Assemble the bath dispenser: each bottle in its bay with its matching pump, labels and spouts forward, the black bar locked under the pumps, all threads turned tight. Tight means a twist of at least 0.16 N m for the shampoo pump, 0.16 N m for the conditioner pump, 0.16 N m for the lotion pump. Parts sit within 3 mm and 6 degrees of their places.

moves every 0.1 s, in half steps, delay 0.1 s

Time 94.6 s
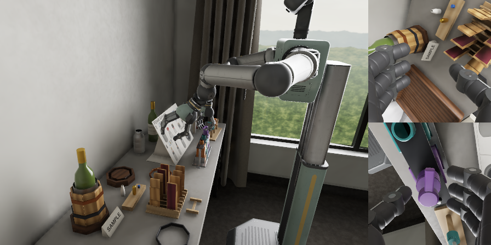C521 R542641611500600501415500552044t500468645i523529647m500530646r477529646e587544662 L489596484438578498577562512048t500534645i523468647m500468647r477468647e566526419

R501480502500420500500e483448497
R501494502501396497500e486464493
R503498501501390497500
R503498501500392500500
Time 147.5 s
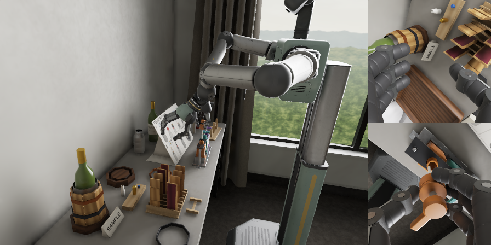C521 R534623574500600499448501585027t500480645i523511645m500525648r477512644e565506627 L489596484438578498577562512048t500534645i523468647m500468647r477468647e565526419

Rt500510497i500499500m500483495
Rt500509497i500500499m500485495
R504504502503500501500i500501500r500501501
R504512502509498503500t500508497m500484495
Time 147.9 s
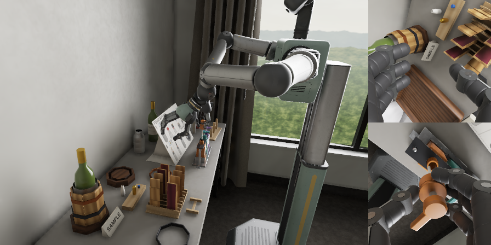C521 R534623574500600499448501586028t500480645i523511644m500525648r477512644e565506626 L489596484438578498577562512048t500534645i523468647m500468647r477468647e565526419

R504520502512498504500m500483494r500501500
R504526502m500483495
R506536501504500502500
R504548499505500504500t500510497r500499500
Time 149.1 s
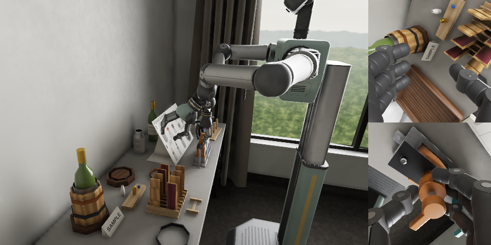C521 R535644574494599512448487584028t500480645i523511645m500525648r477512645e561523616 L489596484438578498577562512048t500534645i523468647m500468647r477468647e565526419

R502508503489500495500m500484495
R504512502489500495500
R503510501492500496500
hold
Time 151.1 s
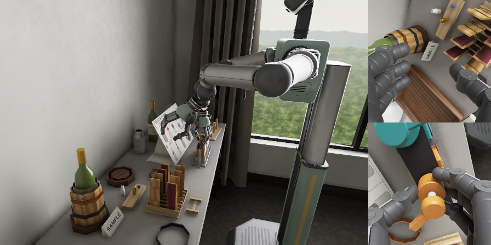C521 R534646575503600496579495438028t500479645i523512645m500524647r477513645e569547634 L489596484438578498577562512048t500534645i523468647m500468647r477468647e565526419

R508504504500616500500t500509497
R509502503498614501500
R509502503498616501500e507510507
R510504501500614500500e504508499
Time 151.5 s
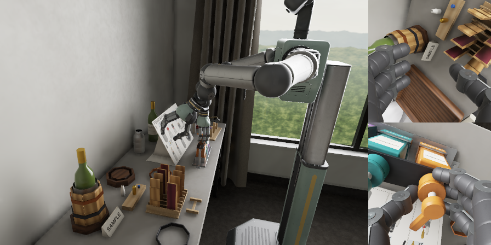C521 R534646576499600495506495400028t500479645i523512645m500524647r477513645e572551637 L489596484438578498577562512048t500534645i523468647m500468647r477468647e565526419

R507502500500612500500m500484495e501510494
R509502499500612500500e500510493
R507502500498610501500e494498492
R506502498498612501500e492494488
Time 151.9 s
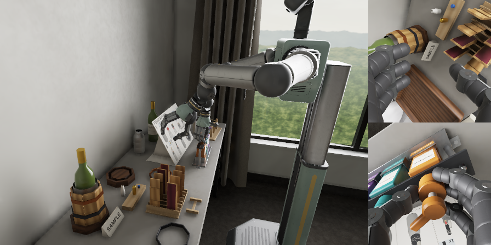C521 R535646576496600498431496428028t500480645i523512645m500525647r477513645e572552637 L489596484438578498577562512048t500534645i523468647m500468647r477468647e565526419

R506502498500616500500t500507498m500486496e491494482
R505502497500618500500t500503499m500494499e488492479
R505502497500614500500t500499500m500499500e491498479
R504502499500576500500i500501500m500501500r500501500
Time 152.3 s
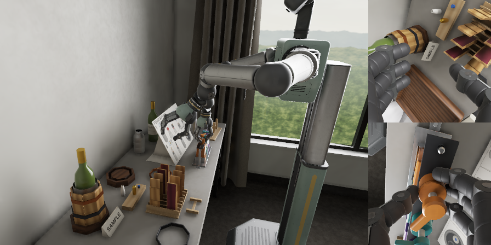C521 R535646575495600501400495504029t500479645i523512645m500526648r477513645e571550634 L489596484438578498577562512048t500534645i523468647m500468647r477468647e565526419

R504502499500534500500t500499500i500502500r500502500
Rt500499500m500500499
Rt500497500i500503500m500501500r500503500
Rt500493500i500508501m500505500r500508501
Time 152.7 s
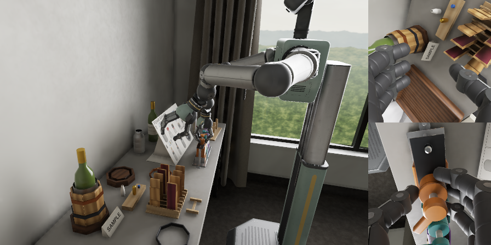C521 R535647575496600503404496528032t500478645i523514645m500528647r477515645e570551633 L489596484438578498577562512048t500534645i523468647m500468647r477468647e565526419

Rt500491500i500514501m500508499r500513501
Ri500513501m500506499r500512501
R502498503i500509501m500502499
Rm500499500r500504501
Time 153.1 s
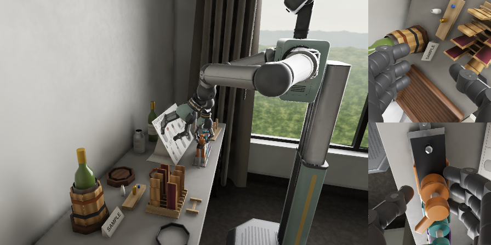C521 R535647575496600503404496528046t500470645i523526646m500534647r477526646e570551633 L489596484438578498577562512048t500534645i523468647m500468647r477468647e565526419

Rm500497500
Ri500501500m500497500
Rm500497500
R501488502
R496464501497500495500m500498500e489466502
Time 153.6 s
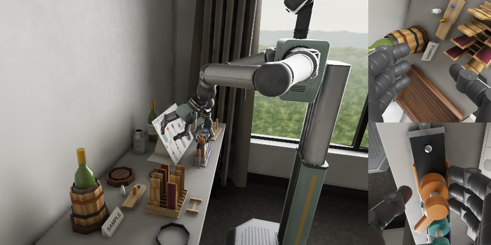C521 R535647575496600503404496528045t500469645i523529646m500531647r477529647e571551633 L489596484438578498577562512048t500534645i523468647m500468647r477468647e565526419

R491444501496496493500e482440502
R494438502497486495500e482432502
R501452502499466498500e488440503
R504472502500430500500e489458495
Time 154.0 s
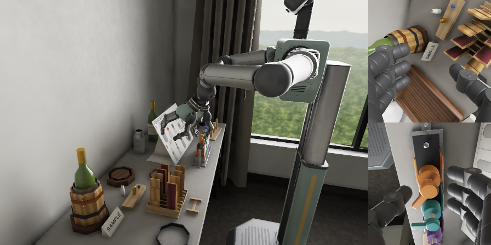C521 R534636575500600500402499520043t500469645i523529646m500530647r477529647e568541634 L489597484438578498577562512048t500534645i523468647m500468647r477468647e565526419

R504490502502402499500e493470493
R503498501502392499500e492472488
R501500502502390499500
R500498500500386500500
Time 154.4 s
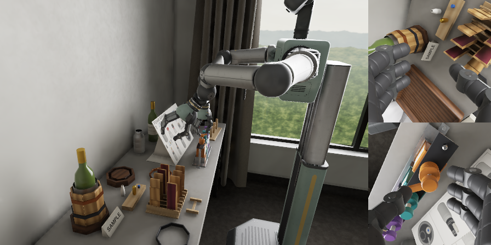C521 R534634575500600501413500451043t500469645i523529646m500530647r477529647e566532633 L489596484438578498577562512048t500534645i523468647m500468647r477468647e565526419

R503498501500388500500
R504498502502388499500
R504498502502390499500
R501498502500388500500
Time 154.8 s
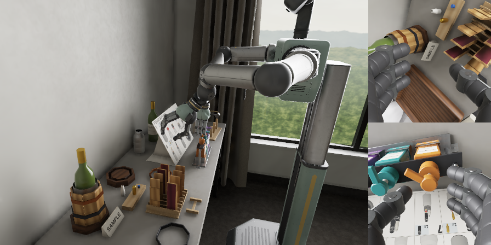C521 R534634575500600500478500403043t500469645i523529646m500530647r477529647e565527632 L489596484438578498577562512048t500534645i523468647m500468647r477468647e565526419

R501498502500388500500
R503498501502388499500e492466481
R503498501503388501500
R501498502501388502500
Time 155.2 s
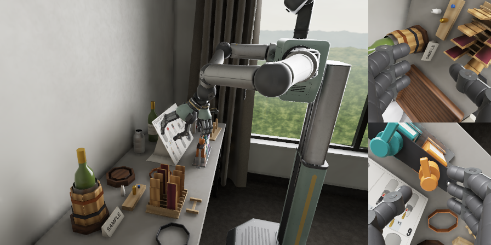C521 R534634575500600500557500418043t500469645i523529646m500530647r477529647e564521629 L489596484438578498577562512048t500534645i523468647m500468647r477468647e565526419

R503498501500388500500e495468474
R504498502502390499500
R502498503503390501500e497484481
R503498501502388499500e499492491
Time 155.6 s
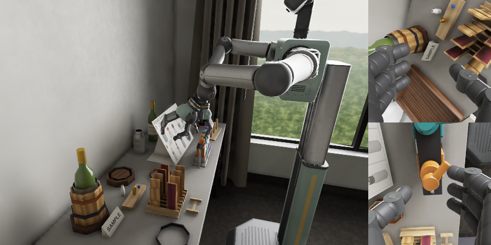C521 R534634575500600500599500486043t500469645i523529646m500530647r477529647e563513624 L489596484438578498577562512048t500534645i523468647m500468647r477468647e565526419

R503498501500386500500e500502500
R501498502500386500500e500498500
R502500503502388499500e499504498
R501498502503388501500e498500494
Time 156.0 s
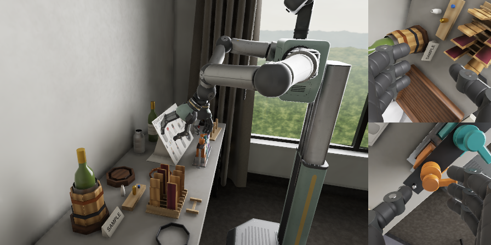C521 R534634575500600500576500565043t500469645i523529646m500530647r477529647e563512624 L489596484438578498577562512048t500534645i523468647m500468647r477468647e565526419

R503498501501388502500e499498496
R503498501500388500500e501504504
R504498502502388499500e499506498
R504498502502390499500e498500494
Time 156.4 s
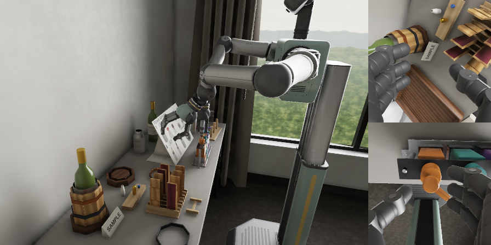C521 R534634575500600500504500600043t500469645i523529646m500530647r477529647e563512624 L489596484438578498577562512048t500534645i523468647m500468647r477468647e565526419

R503498501500388500500
R503498501501386502500
R503504501503400501500
R501516502502426499500
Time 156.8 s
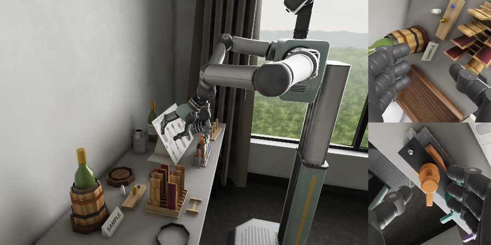C521 R534634575499600500429499570043t500469645i523529646m500530647r477529647e563509621 L489596484438578498577562512048t500534645i523468647m500468647r477468647e565526419

R503532501500456500500
R504548502500480500500
R506552501500494500500t500503500i500498500m500497500r500497500
R504534499t500507500i500494500m500493500r500494500
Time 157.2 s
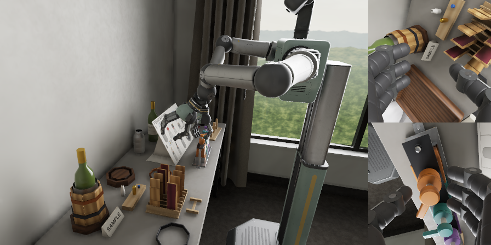C521 R534642575500600501412500547043t500469645i523529646m500530647r477529647e562511616 L489596484438578498577562512048t500534645i523468647m500468647r477468647e565526419

R507518500t500510500i500491500m500490500r500490500
Rt500511500i500489500m500489500r500490500
Rt500504499i500498500m500498500r500498500
Rt500508497i500498499m500495498r500498499
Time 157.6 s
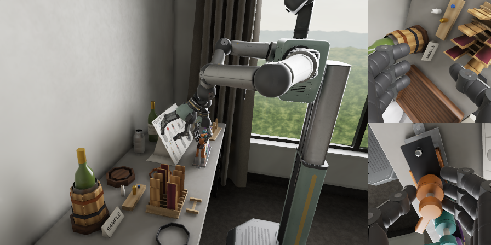C521 R535646574500600500412500547030t500476646i523520646m500524648r477520647e561515615 L489596484438578498577562512048t500534645i523468647m500468647r477468647e565526419

Rt500514494i500497498m500491496r500496497
Rt500515494i500495498m500489496r500494497
Rt500515494i500494498m500486496r500493498
Rt500513495m500483495
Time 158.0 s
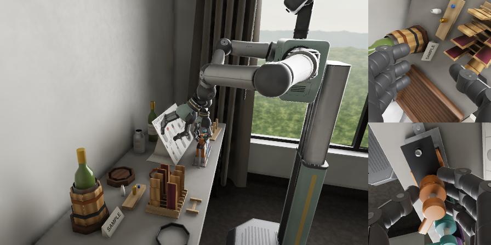C521 R535646575500600500412500547028t500480644i523517645m500526647r477517645e561515615 L489596484438578498577562512048t500534645i523468647m500468647r477468647e565526419

R503498501500506500500t500512496
R502498499498542501500t500513496
R500500500497584499500i500499500
R498500501497606499500e504558543
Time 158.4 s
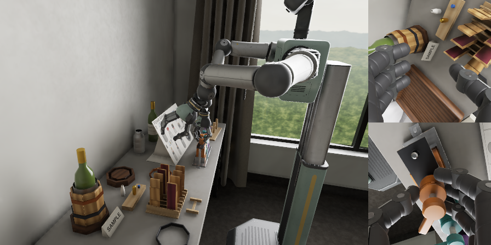C521 R534646574499600500424499565028t500480644i523514644m500525647r477516645e561517616 L489596484438578498577562512048t500534645i523468647m500468647r477468647e565526419

R499500503497610499500
R501500504500612500500
R501500502500610500500
R501500502498608501500
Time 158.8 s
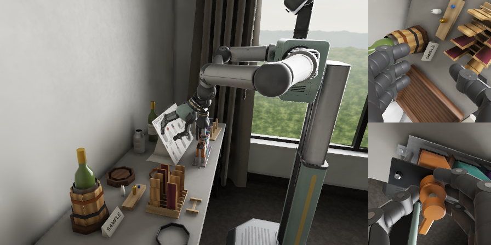C521 R534646575500600500495500600028t500480644i523513644m500525647r477516645e563527624 L489596484438578498577562512048t500534645i523468647m500468647r477468647e565526419

R501500504498612501500
R501500504498610501500
R503500505498610501500
R503500505497612499500
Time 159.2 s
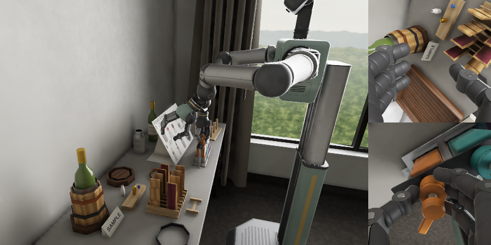C521 R533646575500600500570500572028t500480644i523513644m500525647r477516645e565535629 L489596484438578498577562512048t500534645i523468647m500468647r477468647e565526419

R503500505497610499500e507526507
R503500505498610501500
R505500504498610501500
R506500506500610500500e509528506
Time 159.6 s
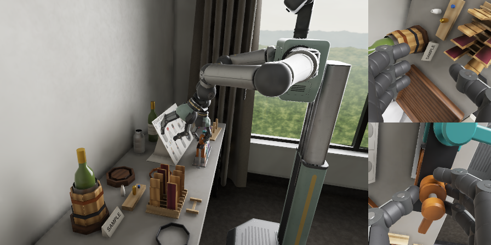C521 R533646576500600499600500498028t500480644i523513644m500525647r477516645e567541632 L489596484438578498577562512048t500534645i523468647m500468647r477468647e565526419

R507500503500612500500e508526504
R507500503501612502500e508520504
R507500503500612500500e504508502
R506500501498612501500e500500500
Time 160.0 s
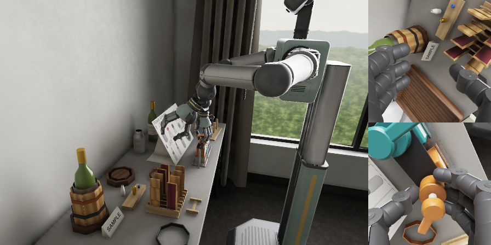C521 R534646576500600499567499425028t500480644i523513644m500525647r477515645e569546634 L489596484438578498577562512048t500534645i523468647m500468647r477468647e565526419

R506500501498612501500e496494498
R507500500500610500500
R506500498500610500500e498502494
R506500498500612500500e497500492
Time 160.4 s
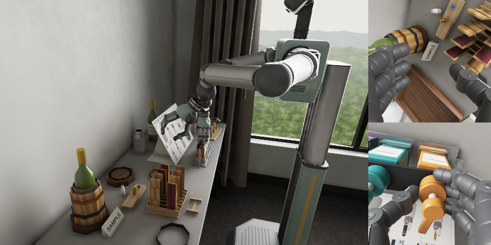C521 R535647576500600499490499400028t500480644i523513644m500525647r477516645e569546634 L489596484438578498577562512048t500534645i523468647m500468647r477468647e565526419

R504500499500612500500e496494493
R503500498500610500500i500499500m500482495r500495499e499502496
R503500498500608500500e497502492
R503500498500610500500
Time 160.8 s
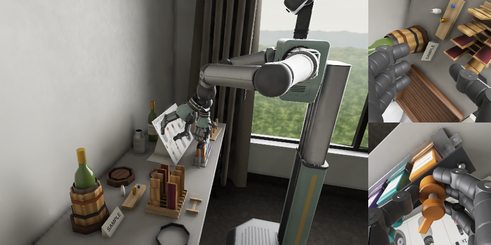C521 R535647575500600499420499440028t500480644i523513644m500525647r477515645e569546634 L489596484438578498577562512048t500534645i523468647m500468647r477468647e565526419

R502500499500612500500t500511496m500486497r500496499e504522492
R502500499500612500500t500504499m500494499r500499500
R502500499500604500500t500499500i500501500m500501500r500501500
R503500501500568500500
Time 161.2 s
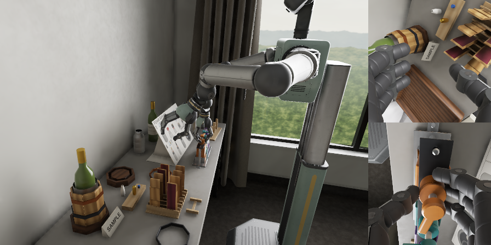C521 R535647574499600500402499517029t500480644i523512644m500526647r477516645e570550633 L489596484438578498577562512048t500534645i523468647m500468647r477468647e565526419

R503500501500528500500t500499500i500502500r500501500
R503500501t500499500i500502500m500500499r500501500
Rt500497500i500504500m500502500r500503500
Rt500492500i500510501m500506500r500509500
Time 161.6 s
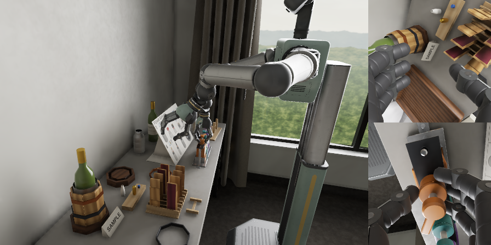C521 R535647574500600501407499538032t500478645i523514644m500528647r477517645e571553633 L489596484438578498577562512048t500534645i523468647m500468647r477468647e565526419

Rt500491500i500512502m500507500r500511501
Ri500511502m500505500r500510501
Ri500507502m500501500
R501496502i500504501m500498500
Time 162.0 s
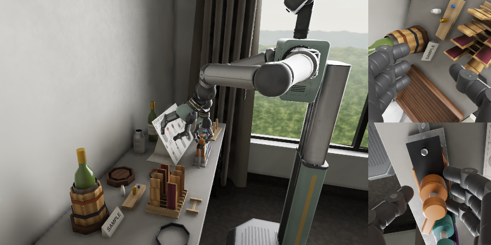C521 R535647574500600501407499538046t500470645i523526646m500534647r477527646e571553633 L489596484438578498577562512048t500534645i523468647m500468647r477468647e565526419

R499478503498500501500m500497500e491472504
R497456507497500499500i500502500m500497500e487452509
R497444507499492498500m500497500e486442507
R502446503500480500500e485442503
